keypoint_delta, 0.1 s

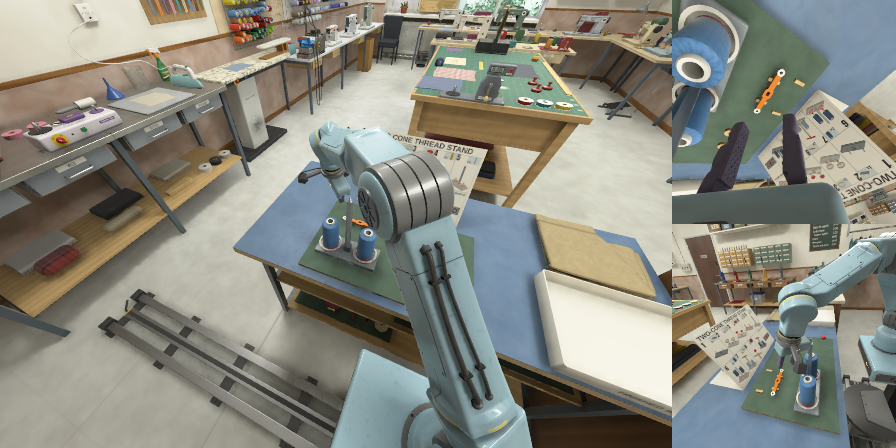R 0 460 572, 9 96 27, -40 -21 89, 38. Base. Head 23 48. Camera 675, 0 74 67, 100 0 0

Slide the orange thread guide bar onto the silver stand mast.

R563508532445504488471504487 B500500500
